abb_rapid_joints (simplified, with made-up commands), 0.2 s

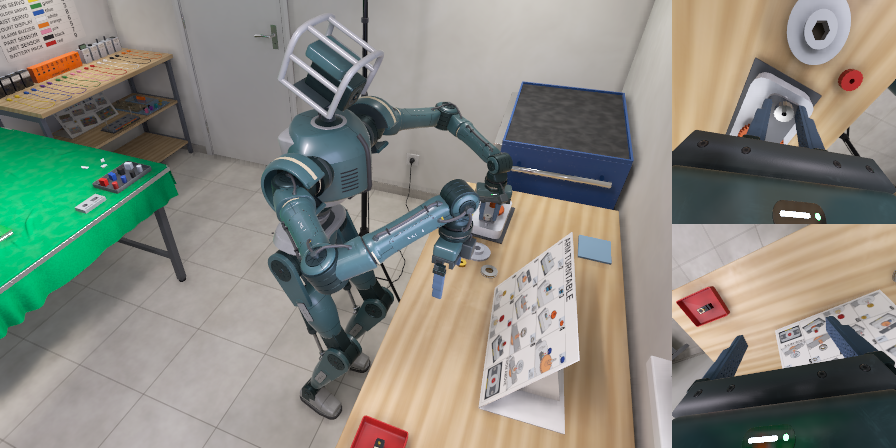R joints 90 44 -64 90 90 -116 46, 487 -252 317, 0 0 -100, 0 100 0, 110. L joints 70 62 -81 100 79 -83 146, 449 329 85, -1 0 -100, -95 -32 1, 33. Torso joints 413. Base. Camera 669 -992 1037, -42 67 -61, 86 51 -3
T_ROB_R: MoveAbsJ [89.5,44.3,-64.1,90.4,89.8,-115.5,46.0], v10, fine, tool0;
T_ROB_R: g_MoveTo 110.0;
T_ROB_L: MoveAbsJ [69.6,62.1,-81.0,99.7,79.2,-83.3,146.4], v10, fine, tool0;
T_ROB_L: g_MoveTo 33.5;
Set_torso [413.2];
Set_base [0.0,0.0,0.0];

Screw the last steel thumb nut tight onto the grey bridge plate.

T_ROB_R: MoveAbsJ [89.6,44.3,-64.1,90.4,89.9,-115.6,46.0], v10, fine, tool0;
T_ROB_L: MoveAbsJ [70.7,62.2,-82.2,99.7,79.6,-82.9,144.8], v30, fine, tool0;
Set_base [0.0,-0.1,0.0];
